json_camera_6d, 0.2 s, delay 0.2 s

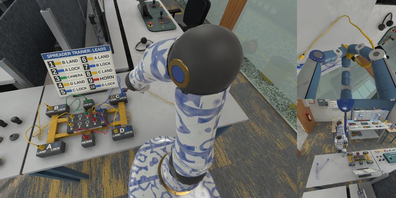R -23 -83 743, 10 -7 99, 12 -99 -8, 6, tips 0 -7 145, 12 5 146, -12 6 145. Base. Camera 1585, 0 -58 -81
{"arm": {"position": [-0.023, -0.083, 0.743], "rotation": [-0.987, -0.130, 0.092, 0.123, -0.989, -0.083], "gripper": 0.006, "thumb": [0.000, -0.007, 0.145], "index": [0.012, 0.005, 0.146], "middle": [-0.012, 0.006, 0.145]}, "base": [0.000, 0.000, 0.000]}

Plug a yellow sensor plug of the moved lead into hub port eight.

{"arm": {"position": [-0.023, -0.084, 0.743], "rotation": [-0.987, -0.131, 0.092, 0.123, -0.989, -0.083], "gripper": 0.000, "thumb": [0.000, -0.005, 0.144], "index": [-0.007, 0.002, 0.135], "middle": [0.006, 0.002, 0.135]}, "base": [-0.001, 0.091, 0.003]}
